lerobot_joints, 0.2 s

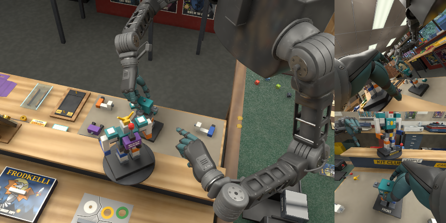R joints 12 56 -39 124 73 -51 14, 359 -104 168, -35 40 -85, 78 62 -3, 32, tips 15 15 124, 15 79 125, 7 43 73, -10 41 65. L joints -12 19 14 113 109 -91 -75, 354 186 242, 6 -76 -64, -6 64 -76, 72, tips 15 12 123, 15 -106 124, 6 -43 75, -10 -40 67. Torso joints 497. Base. Camera 671 592 979, -34 -57 -75, -89 46 6
{"right_j1.pos": 12.0, "right_j2.pos": 56.0, "right_j3.pos": -38.6, "right_j4.pos": 124.2, "right_j5.pos": 73.1, "right_j6.pos": -51.0, "right_j7.pos": 14.0, "right_grip.pos": 33, "right_thumb_x.pos": 15.1, "right_thumb_y.pos": 14.5, "right_thumb_z.pos": 124.4, "right_index_x.pos": 14.7, "right_index_y.pos": 79.3, "right_index_z.pos": 125.5, "right_middle_x.pos": 6.5, "right_middle_y.pos": 43.5, "right_middle_z.pos": 73.3, "right_ring_x.pos": -9.7, "right_ring_y.pos": 40.6, "right_ring_z.pos": 65.1, "left_j1.pos": -11.9, "left_j2.pos": 19.0, "left_j3.pos": 14.3, "left_j4.pos": 113.5, "left_j5.pos": 108.9, "left_j6.pos": -91.0, "left_j7.pos": -74.6, "left_grip.pos": 75, "left_thumb_x.pos": 15.1, "left_thumb_y.pos": 12.3, "left_thumb_z.pos": 123.0, "left_index_x.pos": 15.5, "left_index_y.pos": -105.5, "left_index_z.pos": 123.8, "left_middle_x.pos": 6.1, "left_middle_y.pos": -43.5, "left_middle_z.pos": 74.5, "left_ring_x.pos": -9.6, "left_ring_y.pos": -39.8, "left_ring_z.pos": 66.6, "t1.pos": 497.2, "forward.pos": 0.0, "left.pos": 0.0, "turn_left.pos": 0.0}

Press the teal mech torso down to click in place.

{"right_j1.pos": 13.2, "right_j2.pos": 56.4, "right_j3.pos": -38.0, "right_j4.pos": 125.3, "right_j5.pos": 74.3, "right_j6.pos": -52.2, "right_j7.pos": 13.3, "right_grip.pos": 33, "right_thumb_x.pos": 15.2, "right_thumb_y.pos": 14.2, "right_thumb_z.pos": 124.3, "right_index_x.pos": 14.6, "right_index_y.pos": 79.3, "right_index_z.pos": 125.5, "right_middle_x.pos": 6.5, "right_middle_y.pos": 43.3, "right_middle_z.pos": 73.3, "right_ring_x.pos": -9.8, "right_ring_y.pos": 40.2, "right_ring_z.pos": 65.9, "left_j1.pos": -11.8, "left_j2.pos": 19.0, "left_j3.pos": 14.3, "left_j4.pos": 113.5, "left_j5.pos": 108.9, "left_j6.pos": -91.0, "left_j7.pos": -74.6, "left_grip.pos": 75, "left_thumb_x.pos": 15.0, "left_thumb_y.pos": 11.9, "left_thumb_z.pos": 123.1, "left_index_x.pos": 15.7, "left_index_y.pos": -105.6, "left_index_z.pos": 124.2, "left_middle_x.pos": 6.1, "left_middle_y.pos": -43.5, "left_middle_z.pos": 73.8, "left_ring_x.pos": -9.9, "left_ring_y.pos": -39.7, "left_ring_z.pos": 66.7, "t1.pos": 497.2, "forward.pos": 0.0, "left.pos": 0.0, "turn_left.pos": 0.0}
